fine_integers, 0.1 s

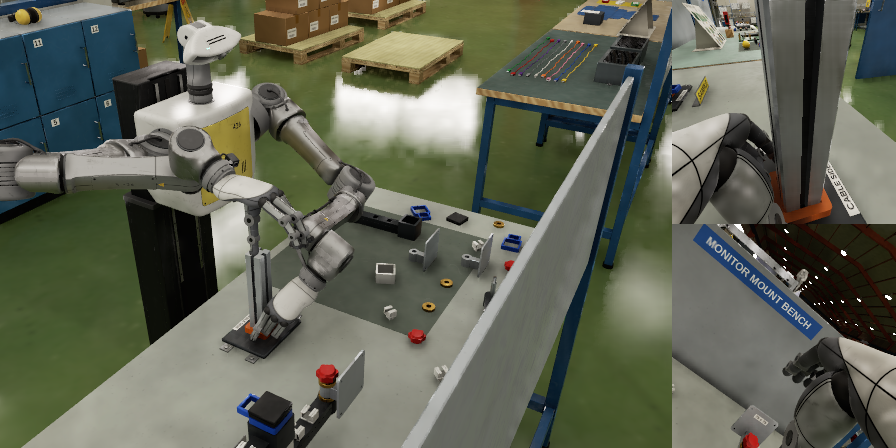R 586 -409 345, 45 -6 -89, 89 1 45, 104, tips 9 -10 133, 25 112 135, 6 113 135, -11 113 131. L 458 -302 27, -51 -1 -86, -6 100 2, 50, tips 11 -4 133, 16 -93 135, 7 -47 80, -11 -43 71. Base. Camera 1162 -1197 940, -44 75 -50, 86 51 1
58591,-40897,34488,19463,19355,4016,10370,875,-1005,13305,2488,11231,13490,650,11274,13532,-1137,11319,13131,45823,-30182,2723,807,-26077,-46,5004,1100,-397,13340,1631,-9333,13526,653,-4708,7979,-1114,-4318,7117,0,0,0

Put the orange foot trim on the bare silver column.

58599,-40899,34482,19459,19353,4007,10370,877,-993,13308,2491,11222,13493,655,11266,13535,-1140,11305,13136,48235,-29252,4079,1229,-26054,53,4180,1203,-1065,13340,1631,-8947,13525,654,-4706,8018,-1080,-4388,7082,0,0,0
